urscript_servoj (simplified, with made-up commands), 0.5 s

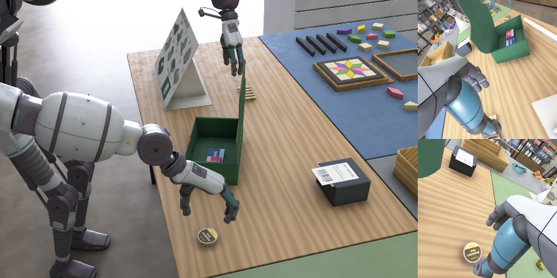R joints 108 69 -116 87 74 -32 28, 753 -538 106, -1 0 -100, 100 2 -1, 87, tips 21 4 153, 30 111 155, 6 112 155. L joints 108 53 -109 93 113 -38 -37, 731 211 154, 1 -3 -100, -45 89 -3, 82, tips 22 -7 154, 30 -109 155, 6 -109 155. Torso joints 524. Base. Camera 916 -1383 941, -14 80 -58, 99 15 -4
right: servoj([1.8915, 1.2020, -2.0209, 1.5100, 1.2963, -0.5558, 0.4956])
right: rq_move(69)
right: set_thumb([0.021, 0.004, 0.153])
right: set_index([0.030, 0.111, 0.155])
right: set_middle([0.006, 0.112, 0.155])
left: servoj([1.8798, 0.9258, -1.9048, 1.6313, 1.9765, -0.6626, -0.6481])
left: rq_move(80)
left: set_thumb([0.022, -0.007, 0.154])
left: set_index([0.030, -0.109, 0.155])
left: set_middle([0.006, -0.109, 0.155])
set_torso([0.524])
set_base([0.000, 0.000, 0.0000])

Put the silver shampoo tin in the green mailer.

right: servoj([1.8911, 1.2026, -2.0210, 1.5100, 1.2972, -0.5553, 0.4947])
right: set_thumb([0.021, 0.005, 0.153])
left: servoj([1.7449, 0.8592, -1.7982, 1.3355, 2.1923, -0.8226, -1.0740])
left: rq_move(79)
set_base([0.000, 0.000, -0.0002])
